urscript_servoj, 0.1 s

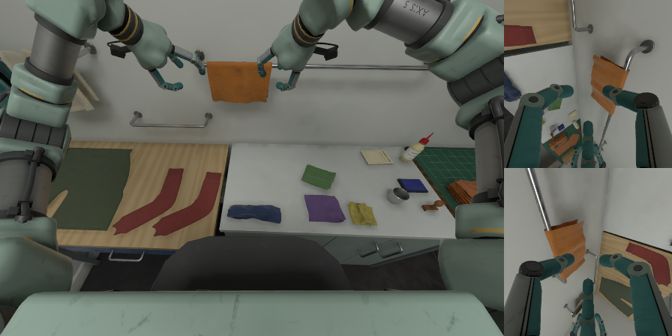R joints 106 30 -79 103 -134 97 72, 597 -66 923, 61 24 -76, -74 51 -43, 45, tips 0 -32 147, 24 14 146, -27 16 148. L joints 83 37 -42 102 112 -123 -62, 603 191 923, 58 -28 -76, 78 46 42, 65, tips 0 33 146, 29 -17 146, -47 -27 147. Torso joints 503. Base. Head 0 52. Camera 103 1 1131, 62 0 -79, 0 -100 0
servoj([1.8446, 0.5263, -1.3711, 1.7938, -2.3397, 1.6856, 1.2583]) # right
rq_move(174) # right
set_thumb([0.000, -0.032, 0.147]) # right
set_index([0.024, 0.014, 0.146]) # right
set_middle([-0.027, 0.016, 0.148]) # right
servoj([1.4492, 0.6529, -0.7361, 1.7806, 1.9614, -2.1396, -1.0793]) # left
rq_move(139) # left
set_thumb([0.000, 0.033, 0.146]) # left
set_index([0.029, -0.017, 0.146]) # left
set_middle([-0.047, -0.027, 0.147]) # left
set_torso([0.503])
set_base([0.000, 0.000, 0.0000])
set_head([-0.0023, 0.9019])

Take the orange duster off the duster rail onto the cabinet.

rq_move(156) # right
set_thumb([0.000, -0.034, 0.147]) # right
set_index([0.029, 0.017, 0.146]) # right
set_middle([-0.034, 0.020, 0.148]) # right
rq_move(138) # left
set_thumb([0.000, 0.034, 0.146]) # left
set_middle([-0.047, -0.027, 0.146]) # left
set_base([0.000, 0.000, 0.0002])
